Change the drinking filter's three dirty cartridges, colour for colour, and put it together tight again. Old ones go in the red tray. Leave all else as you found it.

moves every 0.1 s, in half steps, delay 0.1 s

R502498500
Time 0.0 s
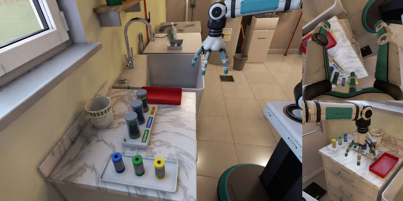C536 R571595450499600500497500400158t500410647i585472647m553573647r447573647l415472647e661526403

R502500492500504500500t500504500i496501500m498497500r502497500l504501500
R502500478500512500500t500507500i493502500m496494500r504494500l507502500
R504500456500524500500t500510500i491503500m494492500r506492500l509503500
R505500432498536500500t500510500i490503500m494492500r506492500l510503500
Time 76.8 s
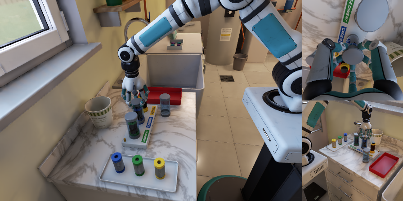C536 R475620415500600500423500563050t500467645i531491646m519528646r480527645l469489646e563509392

R502496500498400500500
R502496500500400500500
R504496500500398500500
R504496500500398500500
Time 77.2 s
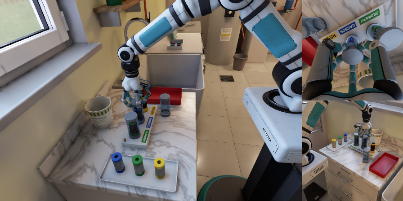C536 R475620415500600500400500492050t500467645i531491646m519527646r480527645l469489646e563509392

R502496500500400500500
R502496500500400500500
R504496500498400500500m476464471l540516471
R504496500500400500500
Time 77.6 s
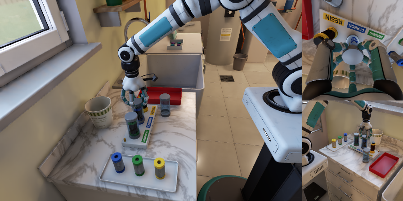C536 R475620415500600500434500425050t500467645i531491646m519527646r480527645l469489646e563509392

R504496500500398500500
R504496500500398500500
R504496500500400500500
R504496500500400500500
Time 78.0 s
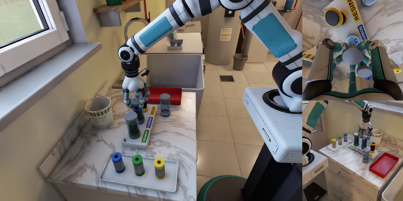C536 R475620415500600500505500400050t500467645i531491646m519527646r480527645l469489646e563509392

R504496500500400500500
R504496500500400500500
R504496500500400500500
R502494500500428500500
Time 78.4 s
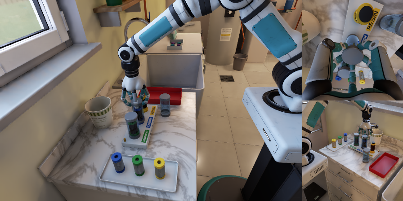C536 R475620415500600500573500431050t500467645i531491646m519527646r480527645l469489646e563509392

R502492500500470500500
R502492500
hold
hold
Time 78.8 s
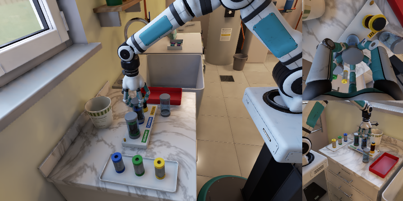C536 R475618415500600500591500458050t500467645i531491646m519527646r481527645l469489646e563509391

R504484502500510500500
R504466502500526500500
R502442502500554500500
R502424500500580500500
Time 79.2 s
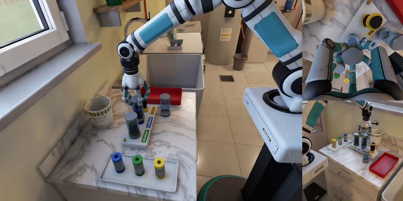C536 R476615415500600500587500450050t500467645i531491646m519527646r481527645l469489646e564508391

R502412500500596500500
R502408500500600500500
R506414500500594500500
R510424500500586500500
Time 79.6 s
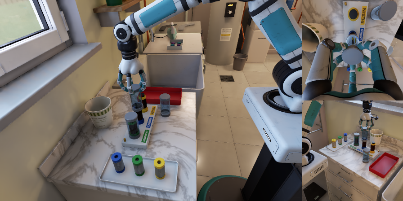C536 R475597415500600500535500406050t500467645i531491646m519527646r481527645l469489646e570503390

R526442498498580500500
R542460494498574498500
R554486492500572498500
R556512490500572500500
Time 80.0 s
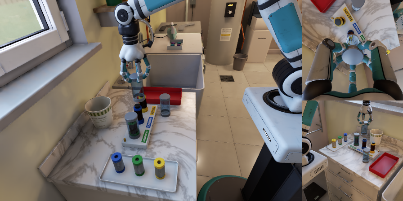C536 R480584414500600499474499403050t500467645i531491646m519527646r481527645l469489646e577498388

R554540490500582500500
R554560492500594498500
R554570492500600500500i459513473m476463471r525464471l540517471
R554572490500602500500
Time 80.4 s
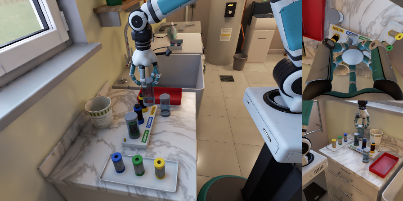C536 R492592411500600500422500437050t500467645i531491646m519527646r481527645l469489646e585494386

R550574490500604500500
R542578492500604500500
R532582496500604500500
R520586498498604500500
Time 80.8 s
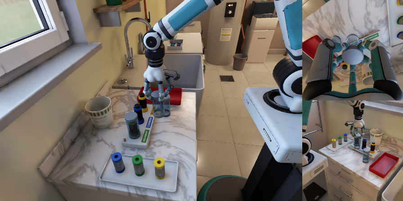C536 R502609409500600500401500511050t500467645i531491646m519527646r481527645l469490646e586493386

R512576500498582500500
R506560500500552500500
R504542500500526500500
R502526500
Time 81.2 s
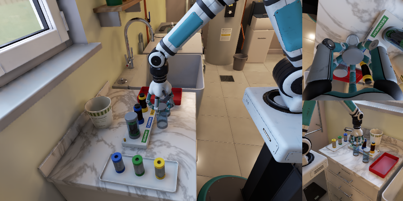C536 R505628408500600500427500568050t500467645i531491646m519527646r481527645l469490646e578498388

R502512502
hold
hold
R502502502500500500500t500527486i462513477m477467475r522467476l537515476
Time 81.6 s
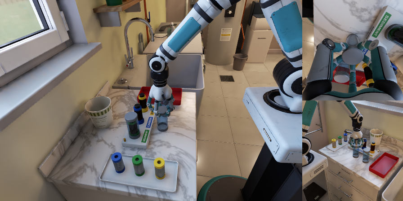C536 R505630408500600500428500569050t500467645i532491646m519527646r481527645l469490645e577498388

R502504502t500513495i481506492m488483492r511483492l519508492
Rt500499500i499500500m500499500r501500500l501500500
Ri501500500m501500500r500501500l499500500
R502502502
Rt500500499m500500499l500501500
R502498500t500499500i501500500m500501500r499501500l499500500
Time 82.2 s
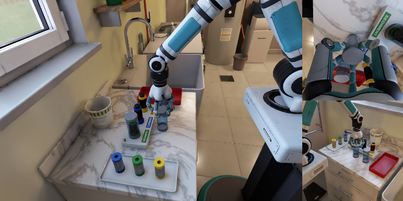C536 R505630408500600500428500569055t500465646i534490646m521529646r480529646l467489646e577498388

R504492500t500494500i505498500m503505500r497504500l494499500
R504478500t500489501i511496500m506509500r493509500l489497500
R500462500500504500500t500489501i511496500m507510500r493509500l488497500
R492442496500520500500i507497500m505506500l492497500
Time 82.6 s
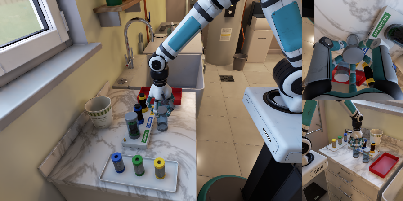C536 R505628408500600500428500569064t500459646i538488646m523533646r477532646l462488646e579498388

R480432490500542500500
R466438484500566500500
R458454478500584500500
R454472476500594500500
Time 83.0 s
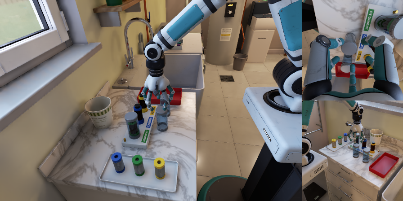C536 R500615406500600500453500588079t500453646i545485646m528538646r472539646l454485646e582495386

R454484476500596500500
R454492474500596500500
R454496476500598500500
R454498476500598502500
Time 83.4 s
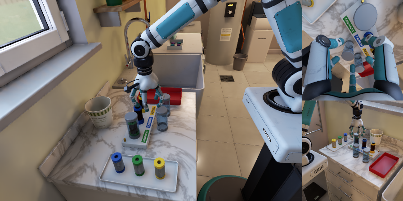C536 R489611400501600500523500597080t500452646i545485646m528538646r472539646l454485646e577498384

R454500476500596502500
R454500476500596502500
R454498476500596500500
R458498478498586500500
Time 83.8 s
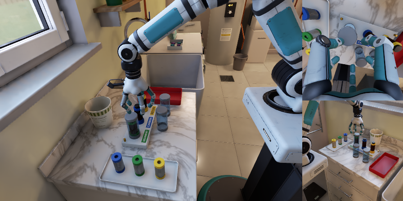C536 R478611395500600500583500556080t500452646i545485646m528538646r472539646l454485646e569503383

R470500484500564502500
R484498492500540502500
R494496498500518502500
hold
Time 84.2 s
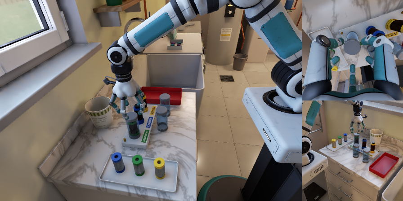C536 R471611391500600500600500510080t500452646i545485646m528538646r472539646l454485646e564507382

R502500502500500500500
hold
R504502502t500502500i498501500m499499500r501498500l502501500
R504512502t500505500i496501500m497497500r502497500l504502500
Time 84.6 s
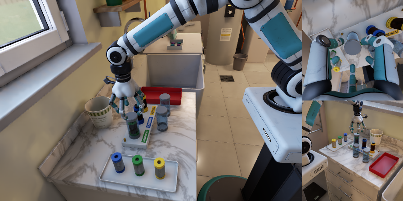C536 R471611391500600500600500507080t500452646i545485646m528538646r472539646l454485646e563507382

R504526504i496501500
R502538504t500505500i496501500m498497500r502497500l504501500
R502540504t500505500i496501500m498497500r502497500l504501500
R504532502i496501500m498497500r502497500l504501500
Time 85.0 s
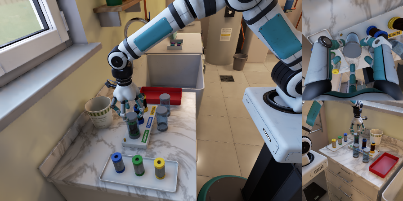C536 R471617391500600500600500507072t500457646i541486646m526536646r474536646l458487646e562509382

R504518502t500504500i496501500m498497500r502497500l504501500
R504506502t500504500i496502500m498497500r502497500l504501500
Rt500504500i496502500m498497500l504501500
R502498502t500504500i496502500r502497500l504501500
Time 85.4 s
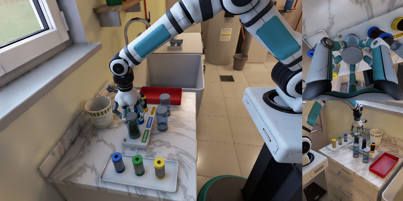C536 R471622391500600500600500507063t500463646i537488646m524532646r476533646l462488646e560510382

Rt500499500i496501500m498497500l504501500
Ri496501501m498497501r502497501
Ri496501500r502497501l499500500
Ri501500500m498497500r502497500
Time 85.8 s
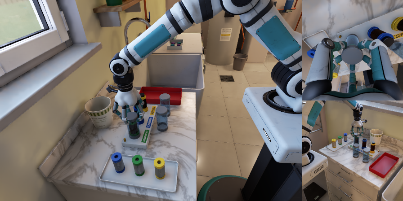C536 R471622391500600500600500507058t500463647i533489647m521529646r478530646l465489646e560510382

Ri501500499m497496500r503496500
Rm497496500r501498500
Rt500503499i495502499m498497499r503497499l504501499
Rt500516494i477507490m487482490r513482490l522507491
Rt500528487i463512478m478470477r523469478l536512480
